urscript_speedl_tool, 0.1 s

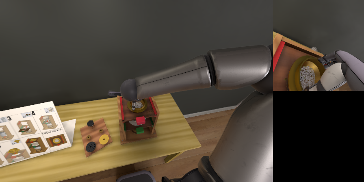R 5 390 308, -2 100 1, 37 0 93, 75, tips 14 -10 103, 17 78 107, 3 76 106, -10 76 102. Base. Head -11 46. Camera 698, 0 72 70, 100 0 0

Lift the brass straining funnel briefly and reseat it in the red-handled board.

speedl(in_tool([0.000, 0.000, 0.000, 0.00, 0.00, 0.00]), a=5)
rq_move(65)
set_thumb([0.000, 0.000, 0.000])
set_index([0.000, 0.000, 0.000])
set_middle([0.000, 0.000, 0.000])
set_ring([0.000, 0.000, 0.000])
set_base([0.000, 0.000, 0.00])
set_head([0.00, 0.00])
